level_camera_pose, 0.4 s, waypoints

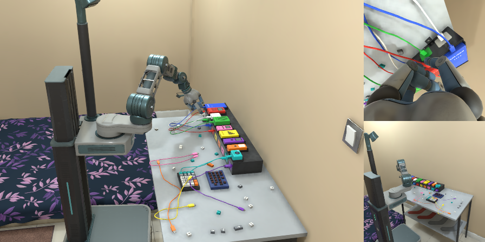R 132 1015 2100, 51 85 8, 83 -52 18, 0, tips 0 21 128, 12 0 160, 0 -19 95, -14 0 161. Base. Camera 1115, 1 46 89, 100 -2 0
R533754775551585508583448518000t500500500i500500500m500500500r500500500 B500500500

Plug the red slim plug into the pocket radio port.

R536754776552585507583448519000t500506494i486500493m500495503r514500493
